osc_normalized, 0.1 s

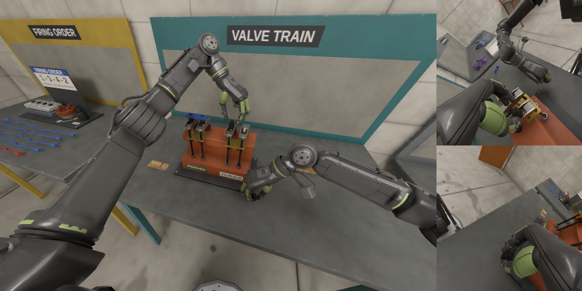R 402 -50 66, 0 -1 -100, -17 99 -1, 12, tips 15 31 125, 24 56 126, 6 59 125, -10 43 56, -22 42 51. L 561 59 280, -1 0 -100, 29 96 -1, 31, tips 17 -23 125, 24 -69 125, 6 -70 125, -10 -40 65, -22 -39 57. Base. Camera 107 16 535, 75 16 -64, 20 -98 0

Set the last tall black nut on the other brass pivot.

[0.031, 0.041, 0.139, 0.001, 0.000, -0.036, 1.00, 0.000, 0.000, 0.000, 0.000, 0.000, 0.000, 0.000, 0.000, 0.000, 0.000, 0.000, 0.000, 0.000, 0.000, 0.000, -0.024, 0.065, 0.040, 0.002, 0.001, 0.081, 0.38, 0.009, -0.014, 0.002, 0.000, 0.000, 0.000, 0.000, 0.000, 0.000, 0.000, 0.000, 0.000, 0.000, 0.000, 0.000, 0.000, 0.000, 0.000]
